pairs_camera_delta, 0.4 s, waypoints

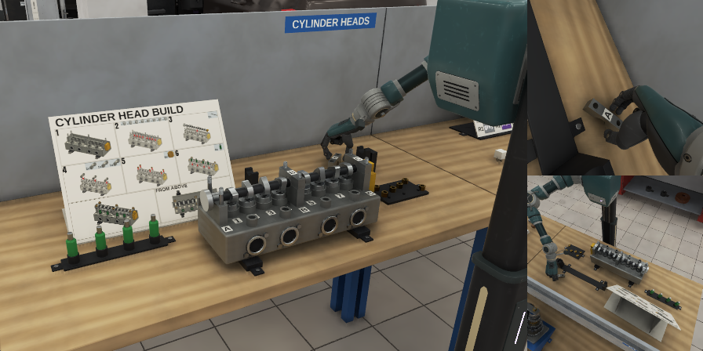R 239 -64 1637, 2 84 54, -91 -20 36, 37, tips 14 21 124, 24 73 125, 7 73 125, -10 40 66, -21 39 59. Base. Camera 640, 3 -91 -42

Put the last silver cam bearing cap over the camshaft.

position x=+0 y=+0 z=+0 grip=-14 thumb thumb_x=+1 thumb_y=+8 thumb_z=+0 index index_x=+0 index_y=-8 index_z=+0 middle middle_x=+0 middle_y=-7 middle_z=+0 ring ring_x=+0 ring_y=+0 ring_z=+0 little little_x=+0 little_y=+0 little_z=+0 | base forward=+0 left=+0 turn_left=+0.0
